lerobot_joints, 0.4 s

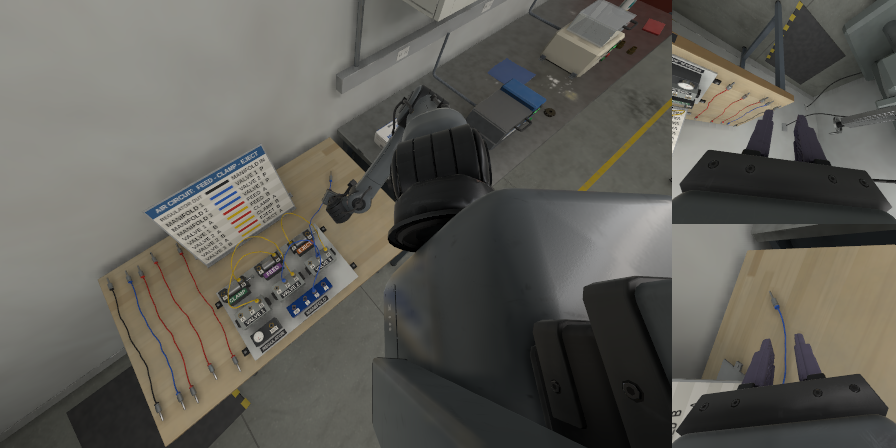R joints -27 62 -40 103 25 -73 -27, 196 -543 109, 13 -68 -73, -90 23 -37, 31. L joints -48 27 -8 130 10 -38 6, 301 277 215, 68 -1 -73, 18 97 16, 31. Torso joints 737. Base. Head -87 67. Camera 163 -58 965, 2 -39 -92, -100 -5 0
{"right_j1.pos": -27.0, "right_j2.pos": 62.4, "right_j3.pos": -40.0, "right_j4.pos": 102.6, "right_j5.pos": 24.7, "right_j6.pos": -72.6, "right_j7.pos": -27.1, "right_grip.pos": 33, "left_j1.pos": -48.3, "left_j2.pos": 27.1, "left_j3.pos": -7.8, "left_j4.pos": 129.8, "left_j5.pos": 10.1, "left_j6.pos": -37.7, "left_j7.pos": 6.5, "left_grip.pos": 33, "t1.pos": 736.6, "forward.pos": 0.0, "left.pos": 0.0, "turn_left.pos": 0.0, "pan.pos": -87.0, "tilt.pos": 67.2}

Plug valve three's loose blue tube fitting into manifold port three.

{"right_j1.pos": -19.5, "right_j2.pos": 59.4, "right_j3.pos": -37.6, "right_j4.pos": 88.1, "right_j5.pos": 4.9, "right_j6.pos": -69.6, "right_j7.pos": -41.7, "right_grip.pos": 33, "left_j1.pos": -48.3, "left_j2.pos": 27.1, "left_j3.pos": -7.8, "left_j4.pos": 129.8, "left_j5.pos": 10.1, "left_j6.pos": -37.7, "left_j7.pos": 6.5, "left_grip.pos": 33, "t1.pos": 736.7, "forward.pos": 0.1, "left.pos": -0.1, "turn_left.pos": 0.0, "pan.pos": -87.0, "tilt.pos": 67.2}
